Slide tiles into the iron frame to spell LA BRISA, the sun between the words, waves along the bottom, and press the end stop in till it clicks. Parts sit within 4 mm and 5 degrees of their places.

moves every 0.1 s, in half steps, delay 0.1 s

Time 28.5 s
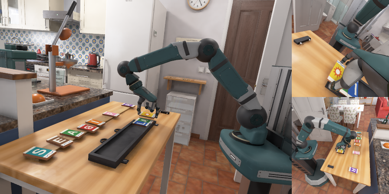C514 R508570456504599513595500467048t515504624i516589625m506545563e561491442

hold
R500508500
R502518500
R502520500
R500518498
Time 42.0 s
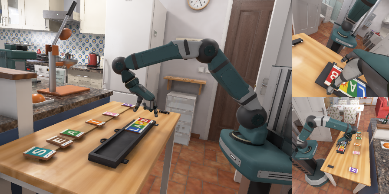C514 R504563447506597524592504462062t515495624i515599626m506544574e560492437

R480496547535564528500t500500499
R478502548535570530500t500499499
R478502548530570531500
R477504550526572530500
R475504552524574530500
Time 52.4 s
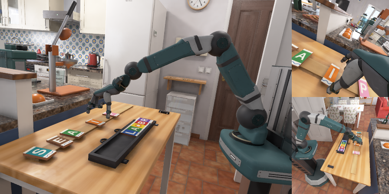C514 R454568433488595473409500541061t515495624i515598625m506543574e569484435

R493538484
R494532489500498500500
R497520493
hold
hold
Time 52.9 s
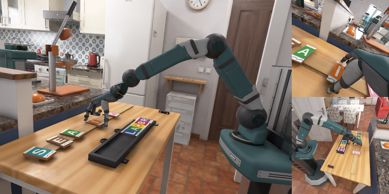C514 R452575430488595472408500539061t515495624i515598625m506543574e566487434

hold
Rt500512500i500488500
hold
Rt500511500i500489500
Rt500499500i500501500
Rt500503501i500497501m500500499
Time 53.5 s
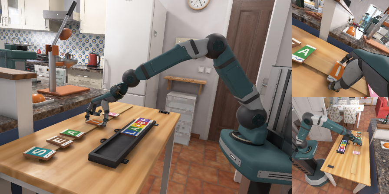C514 R452575430488595472408500539048t515503624i515590625m506543574e566487434

Rt501508501i501492501m500500497
Rt501511500i501490500
Rm500500497
R500490500i500491500m500500497
R500470500m500500497
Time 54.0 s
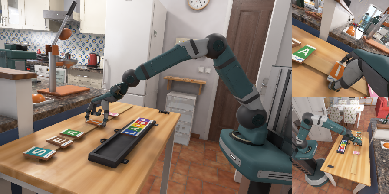C514 R452575430488595472408500539048t515504625i516589626m506543571e566487434

R515454507502500500500m500500497
R539450518504498499500
R561460529509496498500t500509500m500500497
R578480537511494496500
R585496541511494494500
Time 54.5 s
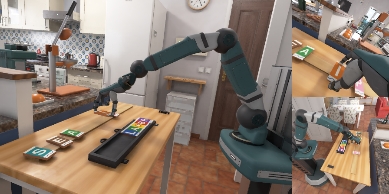C514 R462565434489597476407499537048t515504624i515589626m506543566e575481435

R589500543511496494500m500501497
R589500543511496496500
R591500544511496494500
R591500544511498494500
R589500545509498494500
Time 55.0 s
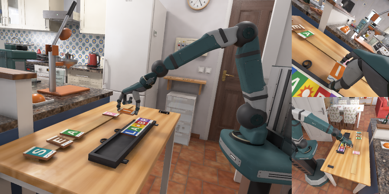C514 R486565446493599486406498533048t515504624i515589626m506544563e593473436

R587502545509498494500
R587508545510498492500
R570518537508500493500
R540528523505500497500
R516528512
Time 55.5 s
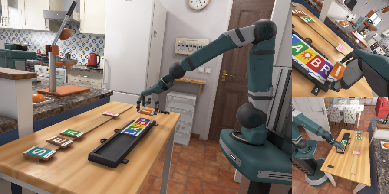C514 R507568456497600494406499533048t515504624i515589626m506544563e610470435

R505514505500500498500
R502502502500500498500
R500500502
Rt499509500m500501500
R500504502
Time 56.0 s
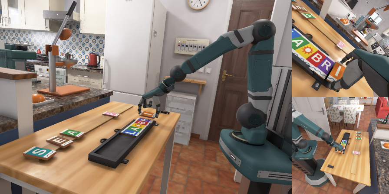C514 R508570457498600495405500532048t515504624i515589626m506544563e609470435

R502512500
R502518500
R500520502
R497516495
R494508482498500502500
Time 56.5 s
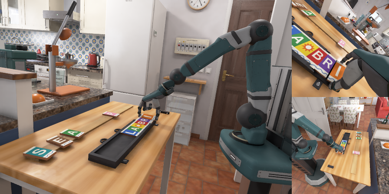C514 R508574458498600495405500533048t514504624i515589625m506545563e607470436

R490502469493500503500
R486502460493500503500
R486502460493500503500t502509501
R487502465493500503500
R491502474496500501500
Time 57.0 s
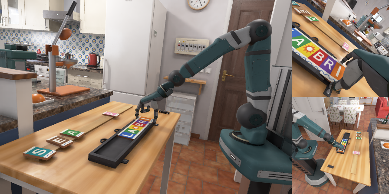C514 R505575449496599490405500533049t513504624i515589625m506545563e606470436

hold
R499502494
hold
hold
hold
hold
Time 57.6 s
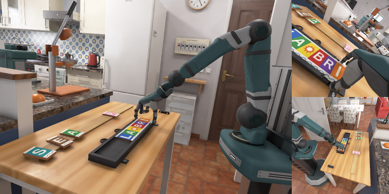C514 R505575447496599488405500532049t513504625i515589625m506545563e605470435

Rt502505500i501494500
Rt500501500i500499500
Rt500498500i500502500
Rt500496500i500504500
Rt500493500i500508500m500499502
Rt501492500i500508500m500499505
Rt501493500i500507500m500498507
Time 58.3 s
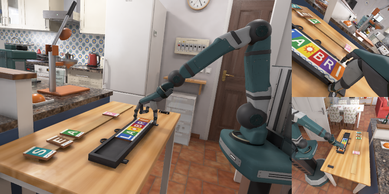C514 R505575446496599488405500532058t514498625i515596625m506545564e605470435

Rt501498500i500501500m500499507
R500492500t501501500m500500506
R500470500
R490454490498500502500
R468454467496496501500m500500501
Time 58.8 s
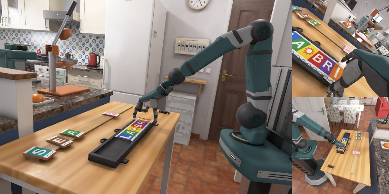C514 R504571446496599488405500532061t515495625i515599625m506544573e607470435

R444466443496492501500m500500501
R433484431493490503500
R429496422493492505500
R425500419491492504500
R425502419491494504500
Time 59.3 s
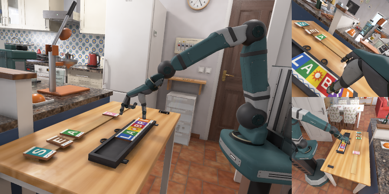C514 R489565430495598482403499526061t515495625i515599625m506544574e599471434

R426502417491494504500
R426500417491494504500
R427500419491496504500
R427502419491496504500
R425502419491498502500
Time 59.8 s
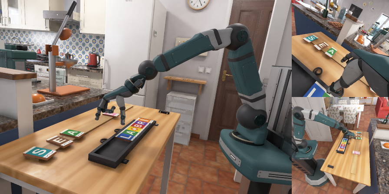C514 R469565408494597475402499521061t515495625i515599625m506544574e582477429

R425502419491498502500
R427500419491498504500
R427500419491500504500
R425502419489500502500
R425502421489500502500
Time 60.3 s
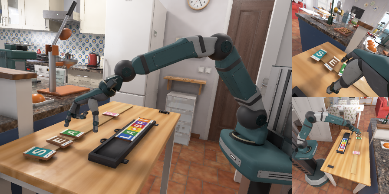C514 R449565387493594467402500519061t515495625i515599625m506544574e565489422

R426502423491500504500
R435506431491502504500
R453514449493502503500
R472516470496500501500
R486508487
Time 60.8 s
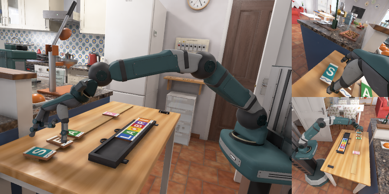C514 R433567369493592461402500519061t515495625i515599625m506544574e550506413

hold
hold
R500516492
R495532483
R496540481500498500500
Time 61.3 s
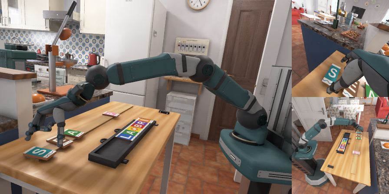C514 R432570367492591460402500519061t515495625i515599625m506544574e548510412

R497534483
R498520489
R499506496500500502500
hold
hold
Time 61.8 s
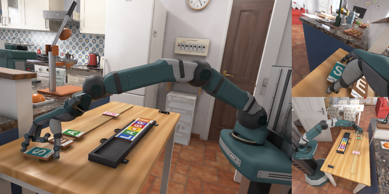C514 R431575364492591460402500518061t515495625i515599625m506544574e547514410

Rt500505500i500494500
Rt500511500i500488500
Rt500511500i500489500
Rt500510500i500489500
Rt501500500i500499500
Rt501504501i501495501m500500498
